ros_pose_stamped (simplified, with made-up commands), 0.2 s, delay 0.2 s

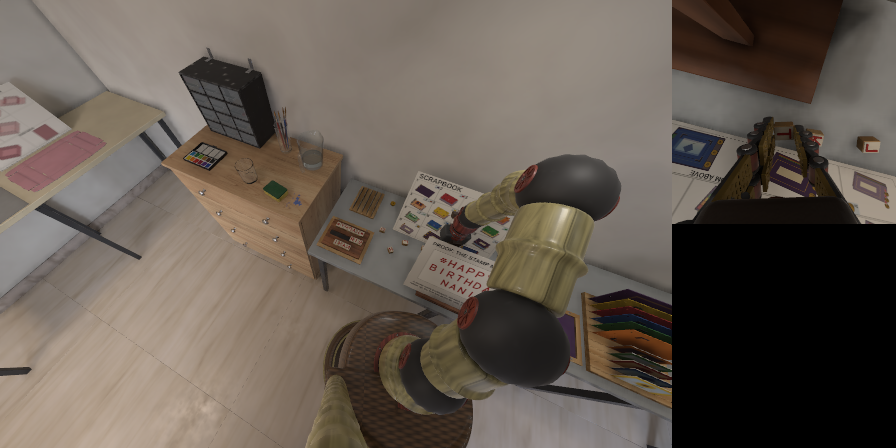R 486 -203 59, 0 0 -100, 4 100 0, 25. Base. Camera 44 196 960, 50 6 -86, 12 -99 0
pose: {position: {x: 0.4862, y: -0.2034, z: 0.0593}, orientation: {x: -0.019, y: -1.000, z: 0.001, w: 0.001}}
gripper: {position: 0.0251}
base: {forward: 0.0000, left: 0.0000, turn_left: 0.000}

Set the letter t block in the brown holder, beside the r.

pose: {position: {x: 0.5118, y: -0.1465, z: 0.0774}, orientation: {x: 0.260, y: -0.965, z: 0.007, w: 0.024}}
gripper: {position: 0.0203}
base: {forward: -0.0001, left: 0.0000, turn_left: 0.000}
